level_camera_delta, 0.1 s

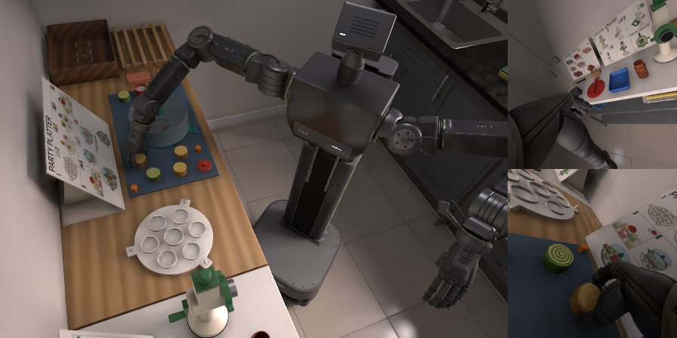R -334 1032 844, 1 100 0, -49 0 -87, 45, tips 13 9 105, 20 68 106, 5 66 105, -9 33 56, -18 33 50. L 458 750 307, 0 100 0, 52 0 85, 81, tips 13 10 103, 18 -89 104, 3 -90 105, -11 -90 102, -24 -88 86. Base. Camera 1062, 6 78 62, 100 -8 0

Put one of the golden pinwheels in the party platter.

R500502500500500500483t500503500i500495500m500497500r500500500l500500500 L500500500 B500500500
